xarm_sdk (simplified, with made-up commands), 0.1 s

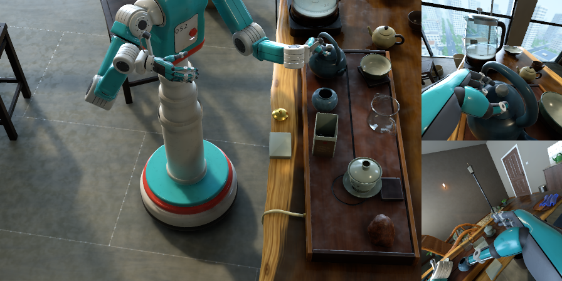R 331 -177 361, 34 94 -11, 94 -33 8, 63, tips 10 -8 81, 14 69 82, 3 70 83, -8 70 80, -19 69 68. L 389 293 141, 44 74 -52, 87 -49 4, 20, tips 10 -10 82, 10 -52 83, 4 -29 47, -6 -27 40, -14 -27 37. Camera 1286 -874 1507, -49 39 -78, 66 75 -4
right.set_servo_cartesian([331.1, -177.0, 360.6, 144.2, -82.5, 106.2])
right.set_gripper_position(850)
right.move_thumb(9.8, -7.6, 81.3)
right.move_index(13.9, 69.4, 82.1)
right.move_middle(2.6, 69.8, 82.7)
right.move_ring(-8.3, 70.1, 80.3)
right.move_little(-18.6, 68.6, 67.6)
left.set_servo_cartesian([388.9, 293.1, 141.1, 176.0, -58.7, 64.1])
left.set_gripper_position(275)
left.move_thumb(9.7, -9.8, 82.2)
left.move_index(9.9, -51.5, 82.7)
left.move_middle(4.5, -28.8, 46.8)
left.move_ring(-6.2, -27.4, 39.7)
left.move_little(-14.4, -26.7, 36.5)

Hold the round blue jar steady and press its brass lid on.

right.set_servo_cartesian([331.0, -176.9, 360.6, 143.7, -82.5, 106.8])
left.set_servo_cartesian([383.8, 270.7, 145.5, 176.1, -58.7, 58.7])
left.set_gripper_position(266)
left.move_thumb(9.7, -9.6, 82.2)
left.move_index(9.5, -51.1, 82.4)
left.move_middle(4.5, -29.1, 48.4)
left.move_ring(-6.2, -26.8, 42.5)
left.move_little(-14.4, -26.4, 38.7)
